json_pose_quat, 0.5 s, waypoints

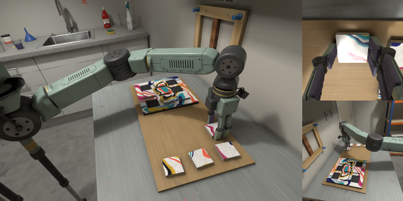R 835 -175 32, 0 0 -100, -8 -100 0, 53. Base. Camera 525 -485 459, 21 78 -60, 94 -32 -8
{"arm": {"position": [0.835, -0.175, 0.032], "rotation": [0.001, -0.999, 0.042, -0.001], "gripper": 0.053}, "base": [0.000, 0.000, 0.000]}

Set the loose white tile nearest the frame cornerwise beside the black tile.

{"arm": {"position": [0.829, -0.167, 0.059], "rotation": [0.001, -0.998, 0.068, -0.001], "gripper": 0.044}}
